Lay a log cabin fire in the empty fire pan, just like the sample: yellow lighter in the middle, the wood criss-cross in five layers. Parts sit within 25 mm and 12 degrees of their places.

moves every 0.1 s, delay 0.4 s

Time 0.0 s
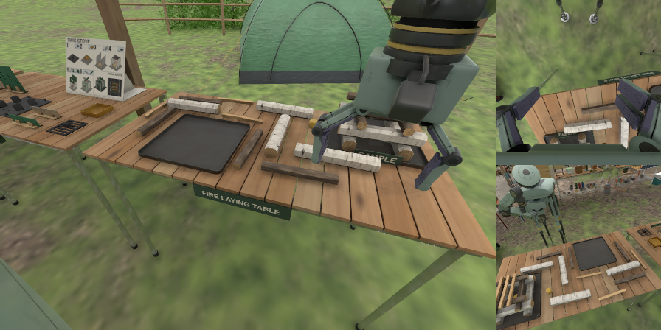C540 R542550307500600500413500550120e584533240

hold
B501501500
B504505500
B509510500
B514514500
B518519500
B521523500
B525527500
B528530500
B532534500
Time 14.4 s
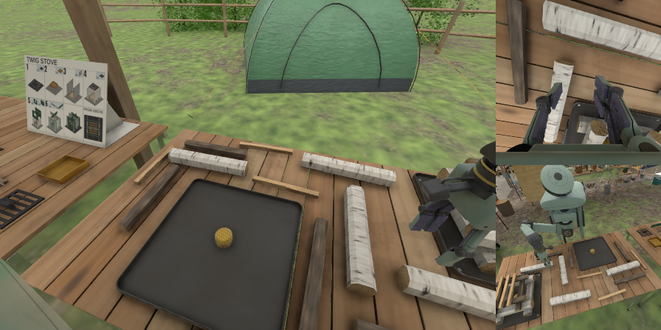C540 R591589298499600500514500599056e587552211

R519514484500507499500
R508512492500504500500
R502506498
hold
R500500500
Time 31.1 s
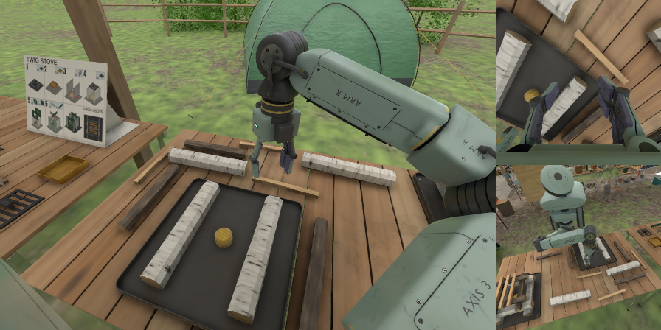C540 R520584350500600500592501539068e581551289

R549505523501482500500e503500494
R549505523501481499500
R548507523500481499500
R547510523500482499500e498500504
R546511523501482499500e497498505
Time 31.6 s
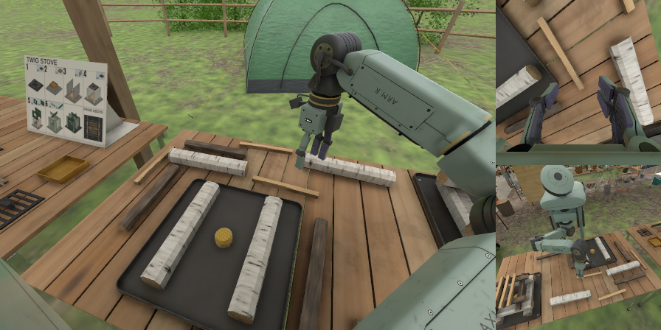C540 R547586362499600500573501568068e584551284

R539513519501484499500e498505507
R533517517501486499500
R520516511501490499500
R508513505501494499500
R501507503
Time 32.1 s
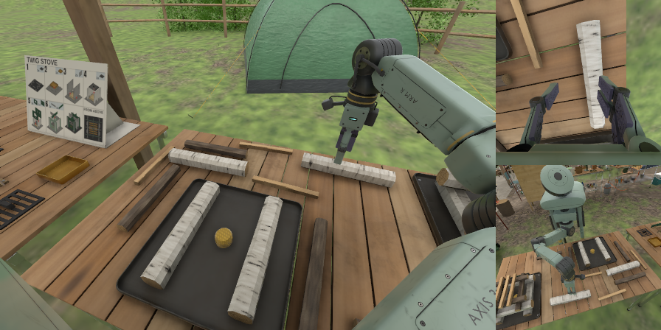C540 R573591373499600499547501588068e584554287

R500502502500499500500
hold
hold
R501508500
R502517500
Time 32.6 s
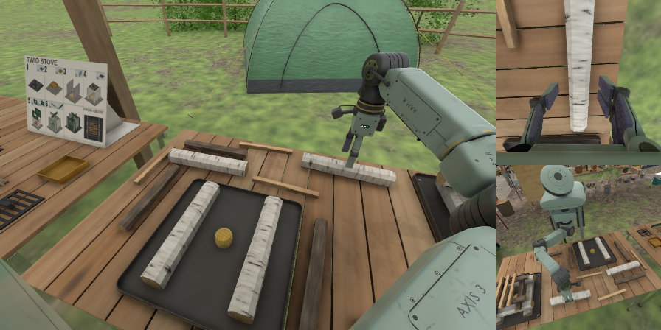C540 R579597376500600500537500593068e584557289

R501524500
R500527499500500500467
R500521500
R500513500
R500506500
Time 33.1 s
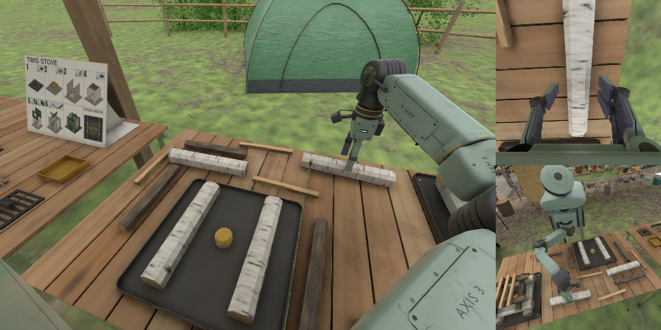C540 R579603376500600500537500593068e585561288

hold
hold
hold
hold
R497494498
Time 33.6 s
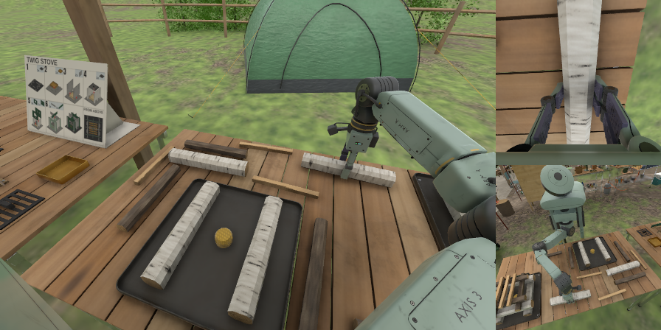C540 R579610376500600500537500593044e586564288

R491486496
R478479490
R465476484
R456478480500499500500
R453481479
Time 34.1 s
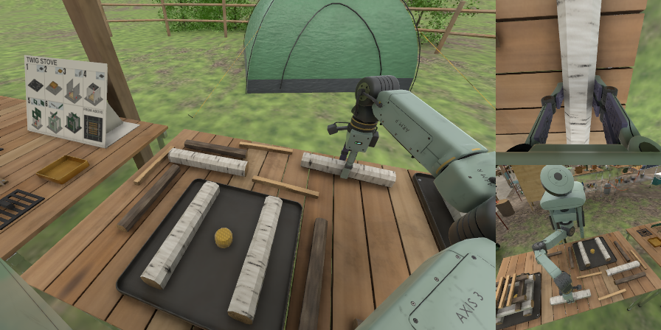C540 R577607375500600500537500593043e586562287

R452485479499499501500
R451487478
R451488478500499501500
R451489478500498500500
R449489477
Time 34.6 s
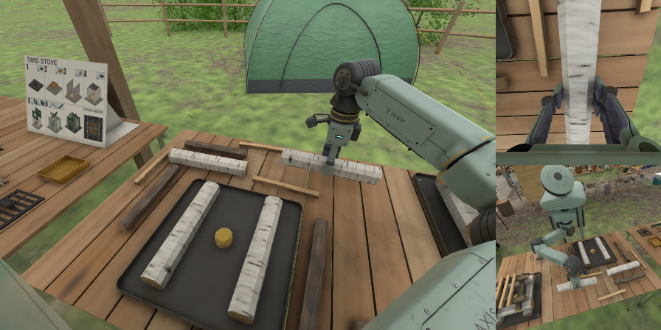C540 R554597365500600500536500593043e586556283

R449490477
R450491478499499501500
R450491478
R450492478500499501500
R451494478
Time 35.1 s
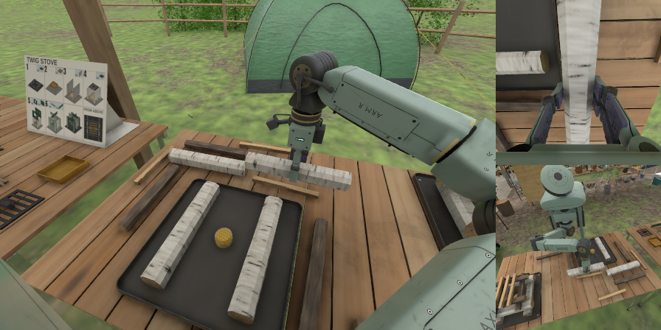C540 R527591353501600500535499594043e583549285

R454497479500499501500
R461499483e485500519
R473502488499499501500e490509519
R485505494e495511514
R494503498e499507507
